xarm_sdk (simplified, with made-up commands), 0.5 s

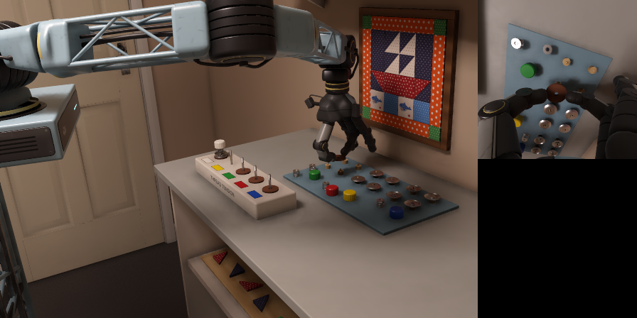R 817 130 58, 0 0 -100, 87 49 0, 30, tips 0 -30 158, 30 108 170, 0 24 160, -30 108 170. Base. Camera 351 -1066 541, 15 93 -35, 98 -19 -8
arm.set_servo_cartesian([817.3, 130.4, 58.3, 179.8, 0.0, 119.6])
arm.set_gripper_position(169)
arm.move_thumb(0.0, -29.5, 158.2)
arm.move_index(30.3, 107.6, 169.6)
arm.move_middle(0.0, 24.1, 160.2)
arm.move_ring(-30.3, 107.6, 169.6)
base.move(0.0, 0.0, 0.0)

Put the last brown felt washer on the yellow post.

arm.set_servo_cartesian([706.4, 169.4, 118.4, 180.0, 0.1, 115.0])
arm.set_gripper_position(85)
arm.move_thumb(0.0, -23.8, 156.0)
arm.move_index(30.3, 97.8, 175.7)
arm.move_middle(0.0, 15.0, 157.2)
arm.move_ring(-30.3, 97.8, 174.7)
base.move(-0.1, 0.0, 0.0)
